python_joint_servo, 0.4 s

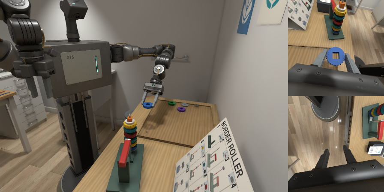R joints 150 40 -118 136 -67 40 -129, 360 -260 1153, 0 0 -100, 74 67 0, 45. L joints 93 69 -101 134 -36 0 -97, 432 209 986, 25 -68 -68, -94 -35 0, 56. Torso joints 727. Camera 992 -359 1377, -66 63 -40, 69 73 1
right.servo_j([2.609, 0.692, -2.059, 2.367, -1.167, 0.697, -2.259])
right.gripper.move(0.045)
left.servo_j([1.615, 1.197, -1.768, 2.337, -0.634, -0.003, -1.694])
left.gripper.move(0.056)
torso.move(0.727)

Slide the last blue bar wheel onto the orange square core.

right.servo_j([2.612, 0.693, -2.059, 2.365, -1.169, 0.701, -2.262])
left.servo_j([1.741, 0.902, -1.719, 2.336, -0.706, -0.186, -1.300])
left.gripper.move(0.046)
torso.move(0.726)
